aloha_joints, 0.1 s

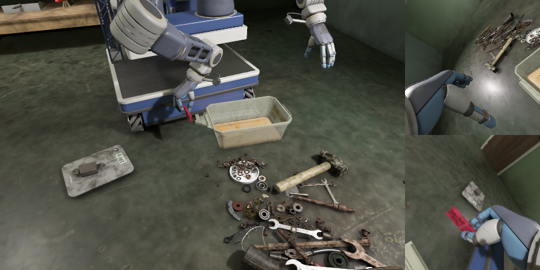R joints 15 96 45 134 73 -95 33, 413 -77 148, 1 0 -100, 6 -100 0, 3, tips 13 29 104, 17 45 106, 3 45 105, -11 38 102. L joints 51 46 -6 133 -60 -40 6, 488 398 278, 0 0 -100, -100 0 0, 81, tips 13 10 103, 18 -89 104, 3 -89 105, -11 -90 102. Torso joints 19. Camera 1187 -274 666, -74 25 -62, 35 94 -5
[0.896, 0.799, -0.101, 2.316, -1.046, -0.693, 0.101, 1.00, 0.013, 0.010, 0.103, 0.018, -0.089, 0.104, 0.003, -0.089, 0.105, -0.011, -0.090, 0.102, 0.257, 1.667, 0.785, 2.337, 1.274, -1.655, 0.583, 0.04, 0.013, 0.029, 0.104, 0.017, 0.045, 0.106, 0.003, 0.045, 0.105, -0.011, 0.038, 0.102, 0.019]

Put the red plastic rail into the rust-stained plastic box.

[0.987, 0.800, -0.134, 2.315, -1.165, -0.718, 0.111, 1.00, 0.013, 0.010, 0.103, 0.018, -0.089, 0.104, 0.003, -0.089, 0.105, -0.011, -0.090, 0.102, 0.130, 1.674, 0.879, 2.231, 1.386, -1.653, 0.582, 0.00, 0.015, 0.044, 0.098, 0.017, 0.034, 0.101, 0.004, 0.040, 0.103, -0.011, 0.038, 0.102, 0.018]
